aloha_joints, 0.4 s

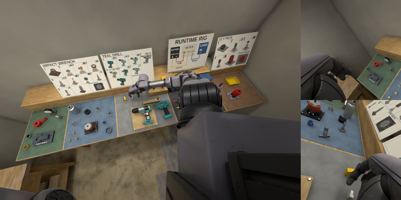R joints -21 50 96 53 -40 6, 367 -506 915, -9 14 -99, 100 -2 -9, 33, tips 15 14 124, 23 79 126, 5 44 74, -11 40 66, -27 38 59. L joints 83 -23 67 163 115 -170, 621 -50 1498, 0 0 -100, -100 0 0, 96, tips 15 12 123, 26 -105 124, 5 -106 125, -16 -106 122, -40 -102 103. Torso joints 789. Base. Head -83 62. Camera 168 -64 1723, 6 -46 -89, -99 -12 0
[1.457, -0.409, 1.163, 2.836, 1.999, -2.967, 1.00, 0.015, 0.012, 0.123, 0.026, -0.105, 0.124, 0.005, -0.106, 0.125, -0.016, -0.106, 0.122, -0.040, -0.102, 0.103, -0.370, 0.864, 1.672, 0.932, -0.705, 0.099, 0.34, 0.015, 0.014, 0.124, 0.023, 0.079, 0.126, 0.005, 0.044, 0.074, -0.011, 0.040, 0.066, -0.027, 0.038, 0.059, 0.789, 0.000, 0.000, 0.000, -1.449, 1.088]

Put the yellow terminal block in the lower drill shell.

[1.457, -0.409, 1.163, 2.836, 1.999, -2.967, 1.00, 0.015, 0.012, 0.123, 0.026, -0.105, 0.124, 0.005, -0.106, 0.125, -0.016, -0.106, 0.122, -0.040, -0.102, 0.103, -0.252, 0.596, 1.669, 0.224, -0.894, 0.792, 0.34, 0.015, 0.013, 0.124, 0.023, 0.080, 0.126, 0.005, 0.044, 0.074, -0.011, 0.040, 0.066, -0.027, 0.038, 0.059, 0.789, 0.000, 0.000, 0.000, -1.449, 1.088]
